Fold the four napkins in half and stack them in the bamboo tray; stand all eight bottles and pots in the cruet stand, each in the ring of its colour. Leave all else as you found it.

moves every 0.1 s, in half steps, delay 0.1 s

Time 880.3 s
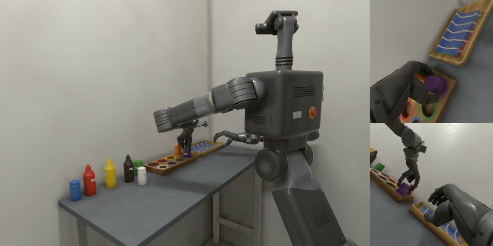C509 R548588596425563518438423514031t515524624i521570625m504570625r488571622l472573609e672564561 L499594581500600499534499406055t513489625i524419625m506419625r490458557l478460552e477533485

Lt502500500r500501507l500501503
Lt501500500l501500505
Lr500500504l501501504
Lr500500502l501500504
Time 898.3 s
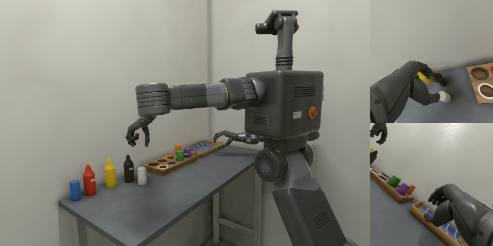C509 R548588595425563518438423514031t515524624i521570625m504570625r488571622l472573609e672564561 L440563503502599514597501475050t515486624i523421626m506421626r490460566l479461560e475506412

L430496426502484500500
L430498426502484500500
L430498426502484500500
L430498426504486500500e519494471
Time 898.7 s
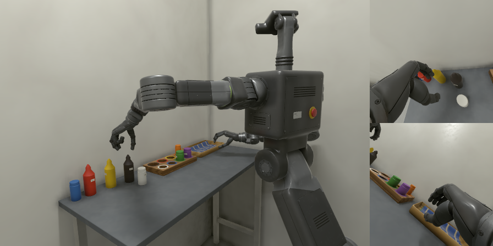C509 R548588595425563518438423513031t515524624i521570625m504570625r488571622l472573609e672564561 L426563489501599516599501485050t515486624i523421626m506421626r490460566l479461560e480502405

L432498430504486500500e516498479
L432496432504484500500e514496483
L427500434502484500500
L423502437502486500500
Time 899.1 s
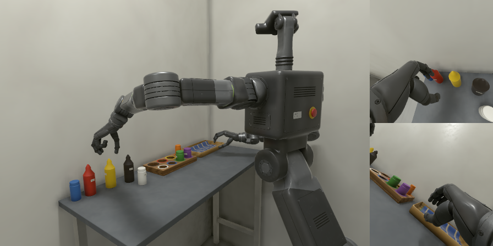C509 R548588595425563518438423513031t515524624i521570625m504570625r488571622l472573609e672564561 L410563473500598519600501496050t515486624i523421626m506421626r490460566l479461560e483501402

L412508446502486500500
L403518456504486500500
L404528472504484500500
L413536484502484500500
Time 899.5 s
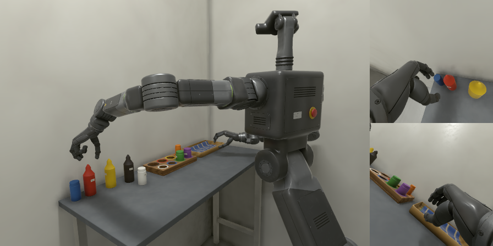C509 R548588595425563518438423513031t515524624i521570625m504570625r488571622l472573609e672564561 L394566465499598521600500504050t515486624i523421626m506421626r490460566l479461560e479504407

L432544498502488500500
L449552508502490500500
L465554513
L479546514500496502500
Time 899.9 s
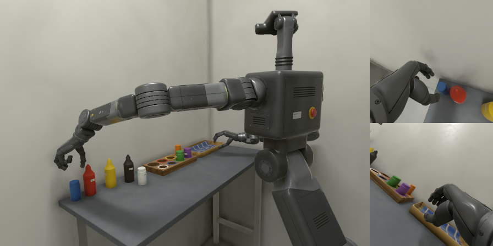C509 R548588595425563518438423514031t515524624i521570625m504570625r488571622l472573609e672564561 L382576466498597522599499511050t515486624i523421626m506421626r490460566l479461560e473510417

L489530509
L498514504
hold
L502498500500498500500
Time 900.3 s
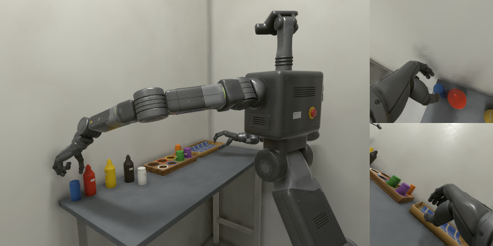C509 R548588595425564518438423514031t515524624i521570625m504570625r488571622l472573609e672564561 L381580467497597522599500512050t515486624i523421626m506421626r490460566l479461560e472512420

hold
hold
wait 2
L504496502
hold
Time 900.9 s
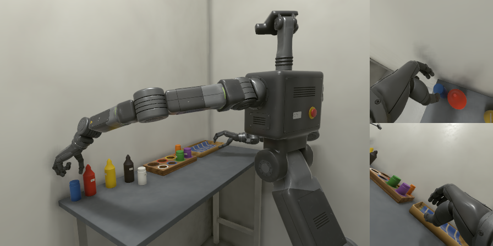C509 R548588595425564518438423514031t515524624i521570625m504570625r488571622l472573609e672564561 L381580467497597522599500513050t515486624i523421626m506421626r490460566l479461560e472512420

L504496502
hold
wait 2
L502504500
L504514500
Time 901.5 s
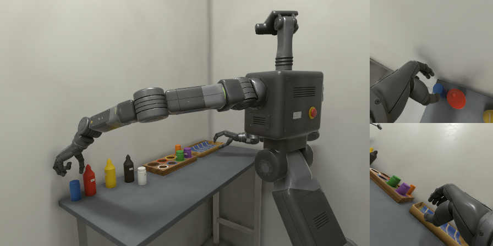C509 R548588595425563518438423514031t515524624i521570625m504570625r488571622l472573609e672564561 L381581467497597522599500513050t515486624i523421626m506421626r490460566l479461560e472512420

L504526500
L504532500
L502536502
L502538502
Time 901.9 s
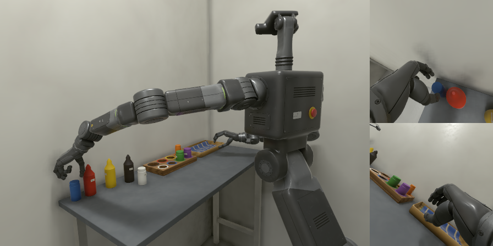C509 R548588595425563518438423514031t515524624i521570625m504570625r488571622l472573609e672564561 L381586467497597522599500513050t515486624i523421626m506421626r490460566l479461560e471514422

L502534500
L504530498
L502522500
L502514500
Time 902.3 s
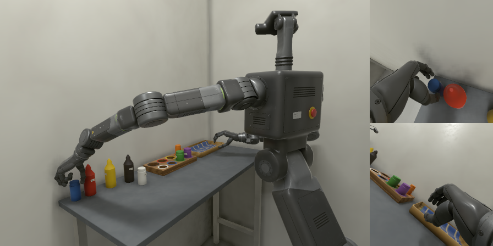C509 R548588595425563518438423514031t515524624i521570625m504570625r488571622l472573609e672564561 L381593467497597522599500513050t515486624i523421626m506421626r490460566l479461560e471516424

L502506502
hold
L502498500
hold
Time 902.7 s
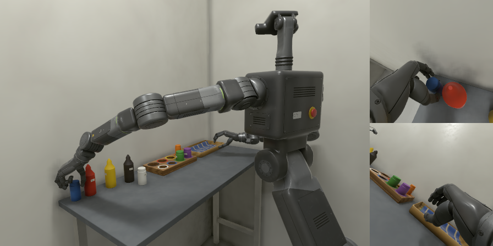C509 R548588595425564518438423514031t515524624i521570625m504570625r488571622l472573609e672564561 L381595467497597522599500513050t515486624i523421626m506421626r490460566l479461560e471517424

hold
Lt500495500i500505500m500505500
hold
Lt500495500i500506500m500505500
Lt500496500i500506500m500505500
Lt500496500i500506500m500505500
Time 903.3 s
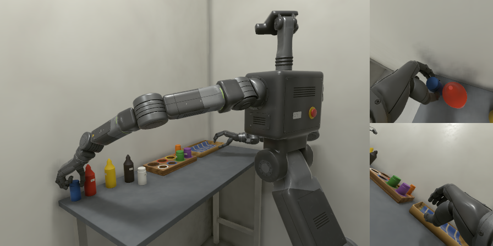C509 R548588595425563518438423514031t515524624i521570625m504570625r488571622l472573609e672564561 L381595467497597522599500513038t515481625i523428626m506427626r490460566l479461560e471517424

Lt500496500i500506500m500505500
Lt500501500i500501500m500505500
Lt500498499i500503499m500501499
Lt500493499i500505499m500502499r500500499l500500499
Lt501487498i500506499m500503499r500500497l501500497
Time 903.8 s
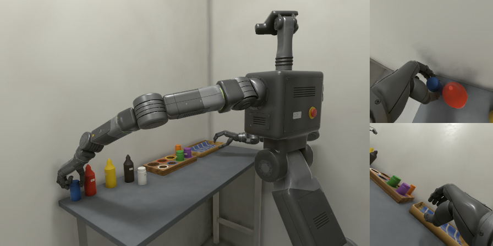C509 R548588595425563518438423514031t515524624i521570625m504570625r488571622l472573609e672564561 L381594467497597522599500513036t515481625i524431626m506431625r490460566l479461560e471517424

Lt501486498i499507499m500504499
Lm500505498r500500497l501499497
Li499508498r500500497l501500497
Lr500500497
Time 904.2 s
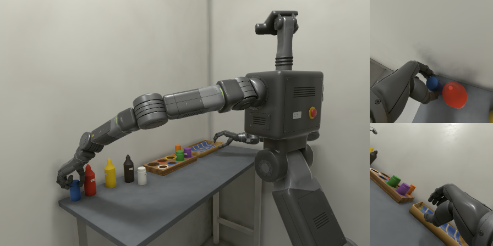C509 R548588595425563518438423514031t515524624i521570625m504570625r488571622l472573609e672564561 L381594467497597522599500513033t515479625i524431626m506431625r490460562l479461556e471517424

Lr500500497l500500498
hold
Lr500499497l500500498
hold
Ll500499498
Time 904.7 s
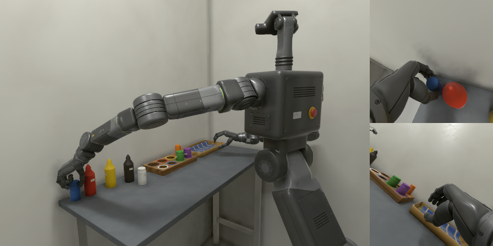C509 R548588595425563518438423514031t515524624i521570625m504570625r488571622l472573609e672564561 L381594467497597522599500513033t515479625i524431626m506431625r490459558l479461553e471517424

L502494502t502488498r499499498
L502480502
L504460500
L505436490498502500500m500504499r500498499l500499499
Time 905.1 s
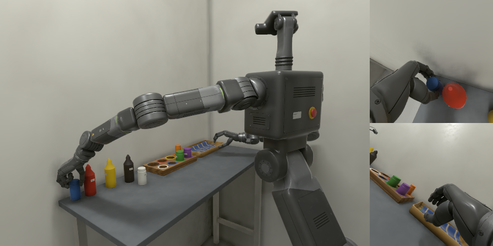C509 R547588595425564518438423514031t515524624i521570625m504570625r488571622l472573609e672564561 L381592467497597522599500513033t515480625i524431626m506431625r490458556l478460552e471515423

L512418483496504498500
L526414474496508498500
L545420470498510498500
L561434469500512500500
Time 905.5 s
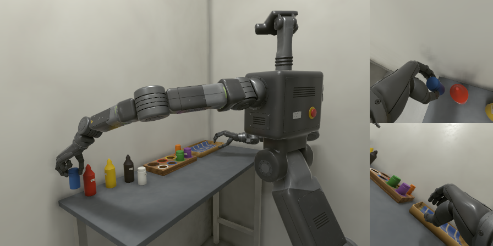C509 R548588595425563518438423514031t515524624i521570625m504570625r488571622l472573609e672564561 L387575462499598520600499507033t515480625i524431626m506431625r490457556l478459551e475508414

L568446476500514500500
L573462490500514500500e539470439
L574474508500516498500e534478455
L582484529502516498500
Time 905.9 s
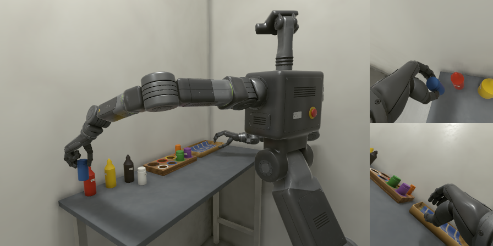C509 R548588595425563518438423513031t515524624i521570625m504570625r488571622l472573609e672564561 L399569460500598520600500499033t515480625i524431626m506431625r490457556l478459551e482501402

L587488542500516498500
L588490554500516500500
L583490559500516500500
L577494565500516500500
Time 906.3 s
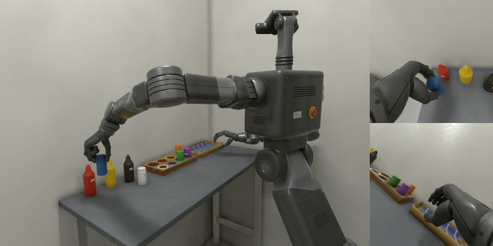C509 R548588595425563518438423513031t515524624i521570625m504570625r488571622l472573609e672564561 L415567469502598520599500489033t515480625i524431626m506431625r490457556l478459551e486498398

L569496566500518498500
L562498568500518498500
L560496567500516498500
L562496572500516500500
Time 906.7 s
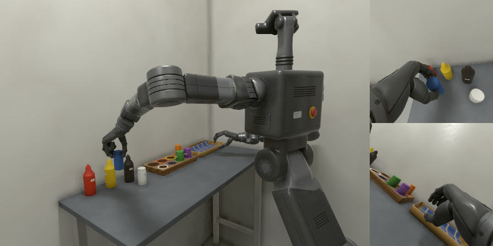C509 R548588595425563518438423513031t515524624i521570625m504570625r488571622l472573609e672564561 L429567484506598520597499477033t515480625i524431626m506431625r490457556l478459551e485499399

L564496572500516500500
L562498572500516500500
L560496571500516500500
L560498571500516498500
